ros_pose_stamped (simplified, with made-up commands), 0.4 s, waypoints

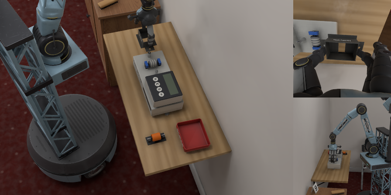R 522 -141 996, 1 -1 -100, 35 94 0, 92, tips 0 -61 176, 30 100 174, 0 54 178, -30 100 174. Camera -233 -1074 2230, 35 42 -84, 80 -60 3
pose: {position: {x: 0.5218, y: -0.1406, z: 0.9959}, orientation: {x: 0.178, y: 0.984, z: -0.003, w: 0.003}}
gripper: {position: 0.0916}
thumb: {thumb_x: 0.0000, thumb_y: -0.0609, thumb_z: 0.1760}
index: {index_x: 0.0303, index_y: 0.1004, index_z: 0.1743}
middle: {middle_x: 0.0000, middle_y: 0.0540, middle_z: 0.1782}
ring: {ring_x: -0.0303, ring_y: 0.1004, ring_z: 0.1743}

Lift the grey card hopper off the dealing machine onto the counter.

pose: {position: {x: 0.5461, y: -0.0727, z: 0.9380}, orientation: {x: 0.178, y: 0.984, z: 0.000, w: 0.003}}
gripper: {position: 0.0767}
thumb: {thumb_x: 0.0000, thumb_y: -0.0400, thumb_z: 0.1751}
index: {index_x: 0.0303, index_y: 0.0991, index_z: 0.1751}
middle: {middle_x: 0.0000, middle_y: 0.0211, middle_z: 0.1722}
ring: {ring_x: -0.0303, ring_y: 0.0991, ring_z: 0.1751}
